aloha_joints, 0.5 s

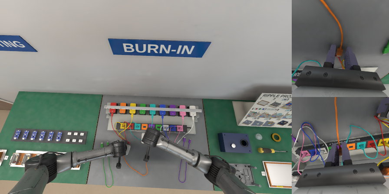R joints 9 17 -63 108 16 -96 68, 253 -25 149, 0 0 -100, 5 100 0, 11. L joints 15 35 -86 97 16 -63 62, 210 145 25, 6 -2 -100, 30 95 0, 26. Torso joints 619. Base. Head 0 69. Camera 216 0 942, 36 0 -93, 0 -100 0
[0.267, 0.603, -1.495, 1.690, 0.278, -1.099, 1.074, 0.28, 0.150, 0.301, -1.104, 1.885, 0.271, -1.675, 1.186, 0.12, 0.619, 0.000, 0.000, 0.000, -0.001, 1.199]

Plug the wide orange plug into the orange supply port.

[0.262, 0.588, -1.493, 1.647, 0.277, -1.071, 1.067, 0.00, 0.150, 0.301, -1.104, 1.885, 0.271, -1.674, 1.186, 0.00, 0.619, 0.000, 0.000, 0.000, -0.002, 1.199]
